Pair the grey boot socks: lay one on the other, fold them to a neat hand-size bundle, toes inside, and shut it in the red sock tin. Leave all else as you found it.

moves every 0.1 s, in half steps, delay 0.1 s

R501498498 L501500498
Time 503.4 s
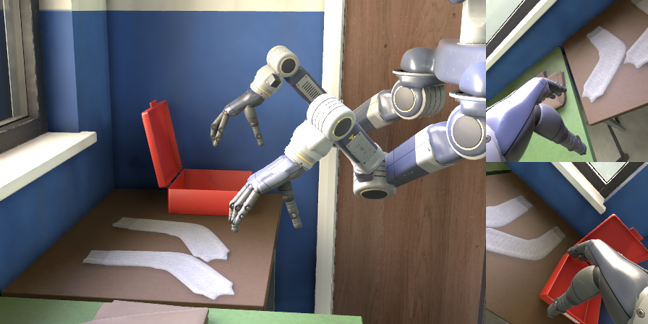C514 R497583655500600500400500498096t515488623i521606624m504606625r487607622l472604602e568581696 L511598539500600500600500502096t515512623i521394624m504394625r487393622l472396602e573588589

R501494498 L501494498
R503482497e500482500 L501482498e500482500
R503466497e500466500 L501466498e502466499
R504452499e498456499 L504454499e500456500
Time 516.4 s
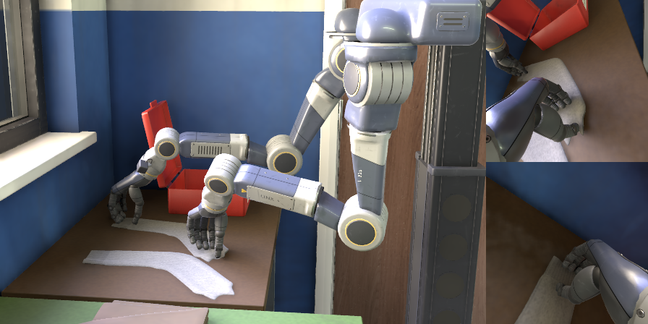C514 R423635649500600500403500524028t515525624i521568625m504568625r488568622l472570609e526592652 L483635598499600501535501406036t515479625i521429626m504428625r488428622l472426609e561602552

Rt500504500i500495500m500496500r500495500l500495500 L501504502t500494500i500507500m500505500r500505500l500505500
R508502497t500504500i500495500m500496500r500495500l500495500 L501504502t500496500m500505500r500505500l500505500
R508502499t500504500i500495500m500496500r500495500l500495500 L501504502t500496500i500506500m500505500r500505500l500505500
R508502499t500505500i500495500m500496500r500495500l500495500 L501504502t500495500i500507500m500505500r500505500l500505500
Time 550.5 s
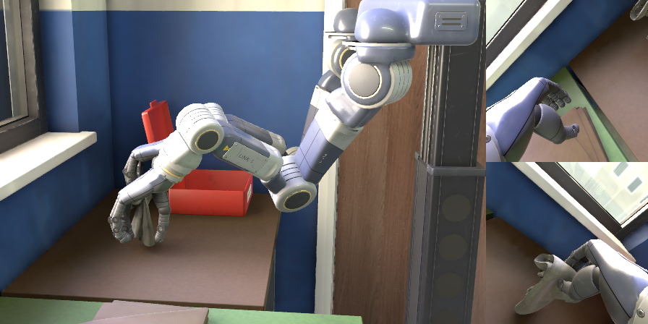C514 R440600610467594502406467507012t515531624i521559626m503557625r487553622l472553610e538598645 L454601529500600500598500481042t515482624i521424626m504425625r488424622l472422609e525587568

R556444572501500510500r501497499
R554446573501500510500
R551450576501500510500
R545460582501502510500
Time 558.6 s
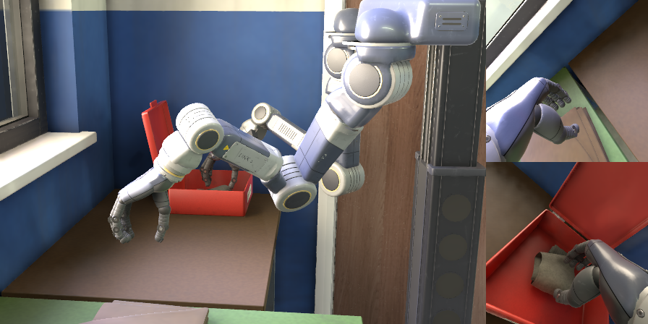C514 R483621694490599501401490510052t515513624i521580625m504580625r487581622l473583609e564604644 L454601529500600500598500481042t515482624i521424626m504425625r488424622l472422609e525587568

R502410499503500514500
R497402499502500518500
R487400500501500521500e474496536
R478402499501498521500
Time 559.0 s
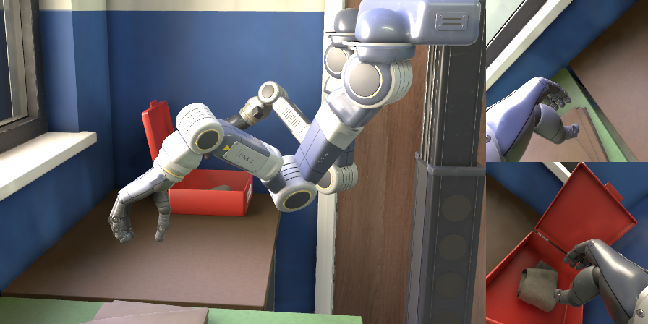C514 R482601694478598502403478510052t515513624i521580625m504580625r487581622l473583609e560603647 L454601529500600500598500481042t515482624i521424626m504425625r488424622l472422609e525587568

R468404500503500520500
R458404500503500520500
R455404498501500521500
R456408500501500521500
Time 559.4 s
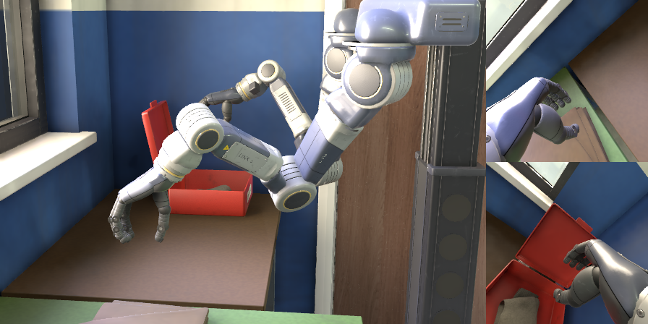C514 R473579694463593504407463509052t515513624i521580625m504580625r487581622l473583609e551601657 L454601529500600500598500481042t515482624i521424626m504425625r488424622l472422609e525587568

R460416501502500518500
R466428501503500514500
R477448499501500510500
R487468498501500508500
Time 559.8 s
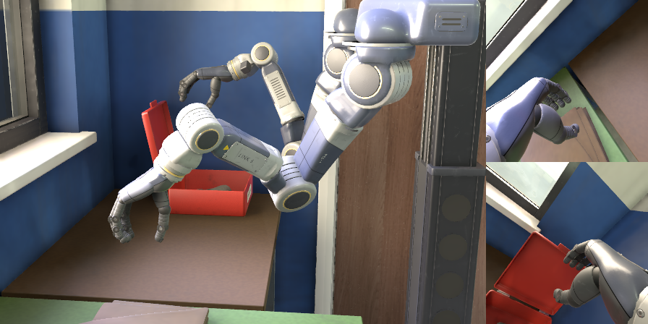C514 R464562694453588505412453509052t515513624i521580625m504580625r487581622l473583609e541596665 L454601529500600500598500481042t515482624i521424626m504425625r488424622l472422609e525587568

R496484499
hold
hold
hold
hold
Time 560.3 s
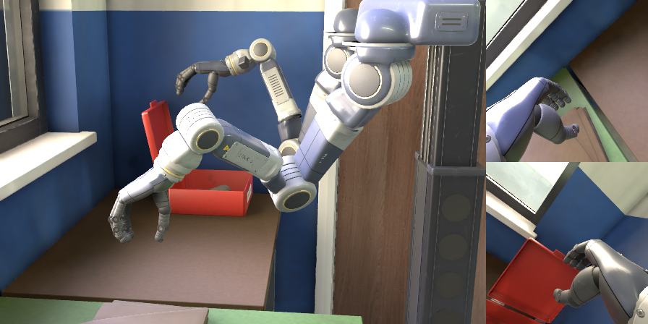C514 R463560695450587505414450509052t515513624i521580625m504580625r487581622l473583609e539595667 L454601529500600500598500481042t515482624i521424626m504425625r488424622l472422609e525587568

R493498498t500504500i500496500m500496500r500496500l500496500
R485496499t500512500i500488500m500488500r500488500l500489500
R471492501t500512500i500488500m500488500r500488500l500489500
R459488503t500501500i500499500m500501500r500494500l500494500
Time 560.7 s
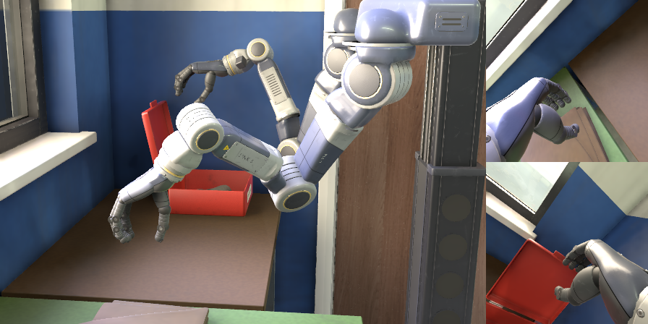C514 R460559695451587505414450509037t515520624i521572625m504572625r487573622l472575609e538594667 L454601529500600500598500481042t515482624i521424626m504425625r488424622l472422609e525587568

R453490505t501505499i500498500m500499500r500496500l500496500
R453490505t500502500i500497500m500497500r500498500
R454492503t500504500i500496500m500495500
R459496503m500499500
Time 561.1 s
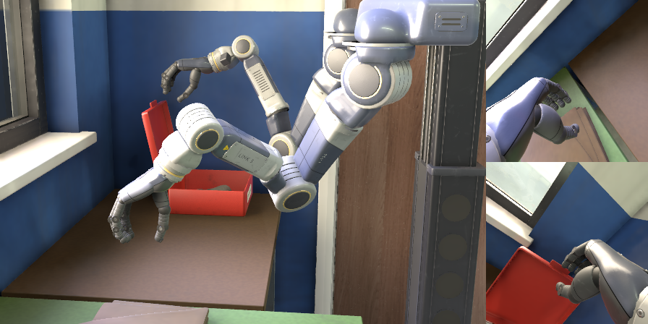C514 R450557696451587504413451508028t515525624i521568625m504569625r487568622l472570609e532590670 L454601529500600500598500481042t515482624i521424626m504425625r488424622l472422609e525587568

R465500501t500508498i500495499m500498499
R467502503t500502500i500498500m500499500
R469506502t500505499i500497499m500498500
R471506501t500497501i500503500m500500501
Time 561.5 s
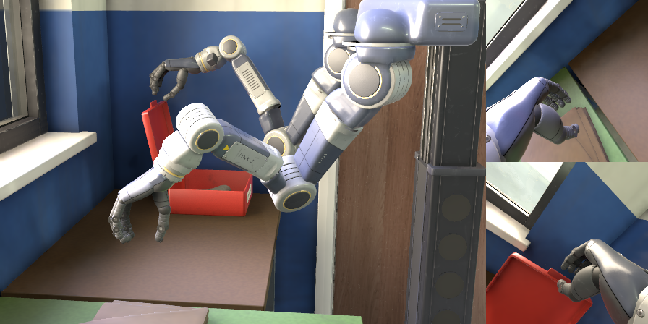C514 R441558697451587505414451509021t515530624i521564625m504567625r487567622l472569609e529588670 L454601529500600500598500481042t515482624i521424626m504425625r488424622l472422609e525587568

R477508501
R485512501
R496516499
R501520497
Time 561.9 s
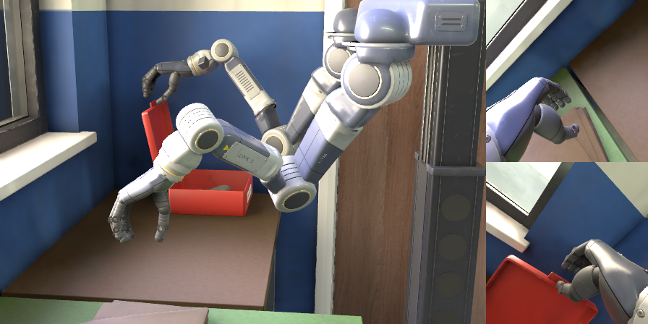C514 R436561697451587505414450509024t515528624i521567625m504567626r487567622l472569609e527587670 L454601529500600500598500481042t515482624i521424626m504425625r488424622l472422609e525587568

R506520498
R506520498t500499500
R504516499
R506510498
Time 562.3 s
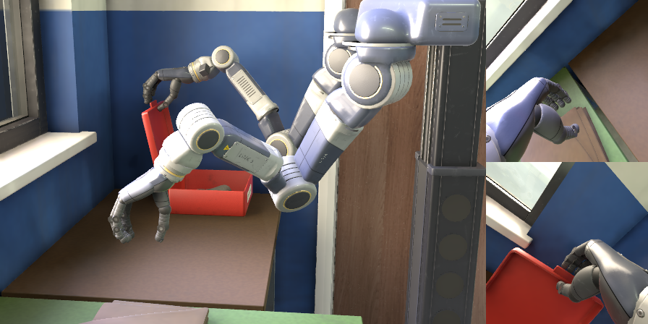C514 R437565697451587505414450509025t515527624i521567625m504567626r487567622l472569609e530590668 L454601529500600500598500481042t515482624i521424626m504425625r488424622l472422609e525587568

R516502497501500502500
R526496495501500504500
R538492494502500506500
R547492495500500506500
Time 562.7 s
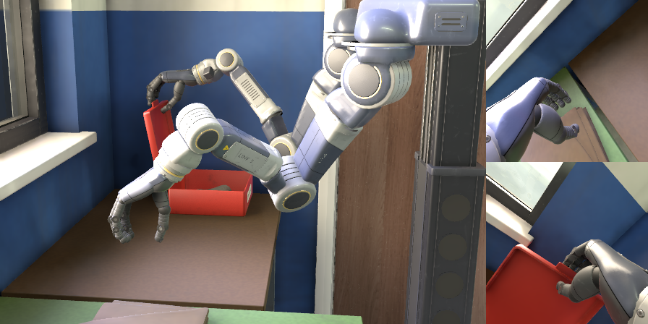C514 R440566697449586505415449508025t515527624i521567625m504567626r487568622l472569609e532592667 L454601529500600500598500481042t515482624i521424626m504425625r488424622l472422609e525587568

R555492494500500506500
R563494492501500508500
R569498492501500508500r500499499
R573502490501500508500
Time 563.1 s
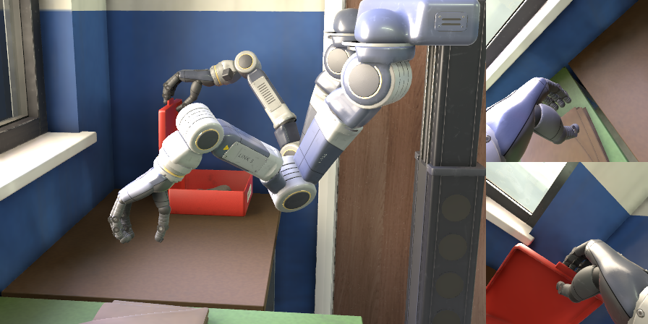C514 R453565696444583506418444508025t515527624i521567625m504567626r487568622l472569609e539596664 L454601529500600500598500481042t515482624i521424626m504425625r488424622l472422609e525587568

R577510491501500510500
R581518490501500510500
R581528490499500511500
R579540490500500513500
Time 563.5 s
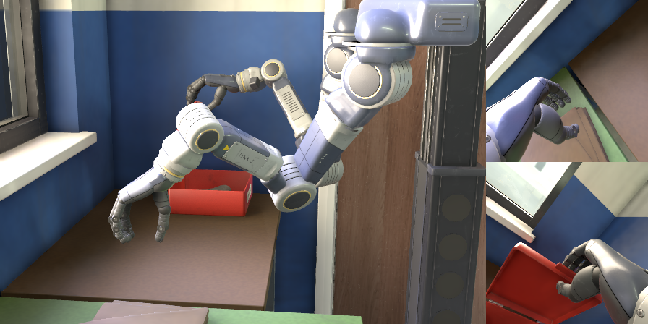C514 R469567694438578507422437508025t515527624i521567625m504567626r488567621l472569609e552602655 L454601529500600500598500481042t515482624i521424626m504425625r488424622l472422609e525587568

R579554490501500515500r500501501
R579562490501498516500
R575572491502498518500
R569580492501500516500
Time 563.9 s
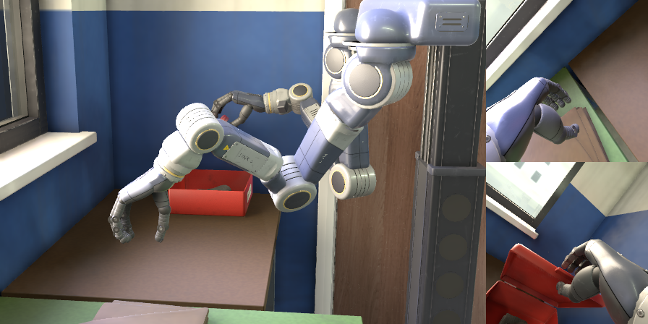C514 R486579692429570507430429507026t515526624i521567625m504567626r487568622l472569609e569604636 L454601529500600500598500481042t515482624i521424626m504425625r488424622l472422609e525587568

R559580493503500514500t500501500
R547576495502500512500e518482447
R535570497501500510500
R527562497501500508500t500502500
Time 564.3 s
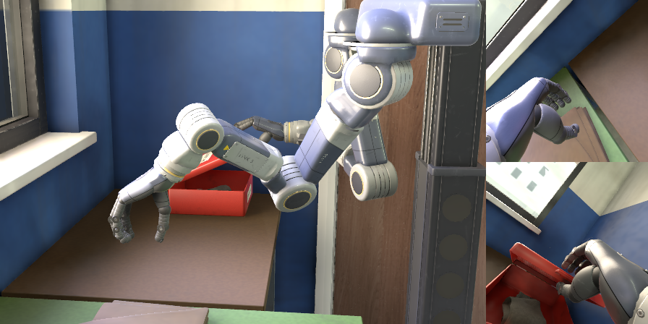C514 R497596691422562508438421506026t515526624i521567625m504567626r487568622l472569609e579599619 L454601529500600500598500481042t515482624i521424626m504425625r488424622l472422609e525587568

R523550499500500506500
R522538497
R522530497501498502500t500502500
R522524497501498502500
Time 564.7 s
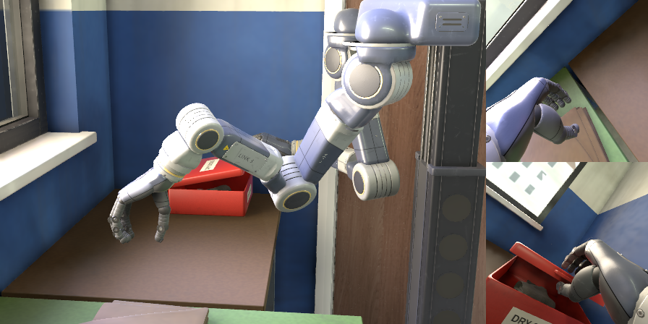C514 R502606691419558508442419506026t515526625i521567625m504567626r487568622l472569609e580598615 L454601529500600500598500481042t515482624i521424626m504425625r488424622l472422609e525587568

R518522498499500503500t500503500
R512524498t500503499
R506522498500500500500
R504520499
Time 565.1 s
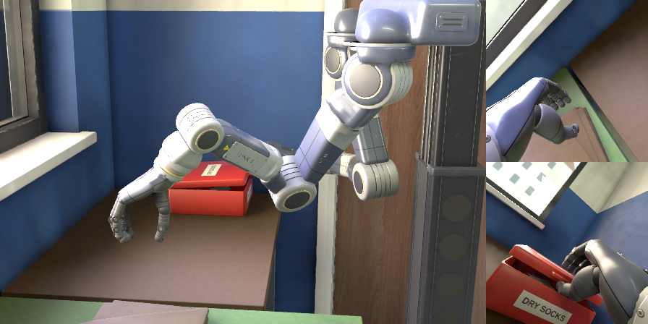C514 R505611690418557508443418506025t515527625i521567625m504567626r487568622l472569609e579597615 L454601529500600500598500481042t515482624i521424626m504425625r488424622l472422609e525587568

R504516499
R504510499
Rt500501500
R502500499
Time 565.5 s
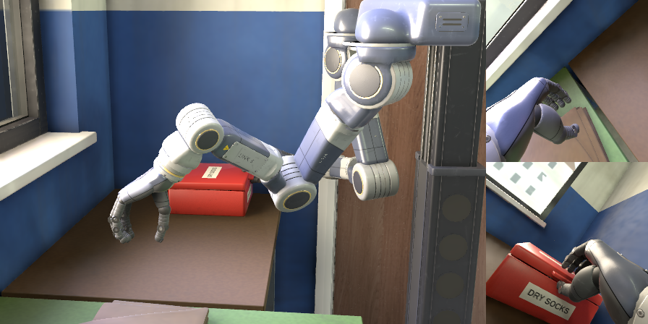C514 R505615690419557508443418506024t515528624i521567625m504567626r487568622l472569609e579598615 L454601529500600500598500481042t515482624i521424626m504425625r488424622l472422609e525587568

hold
Rt500501500
hold
hold
R503498501t501501499
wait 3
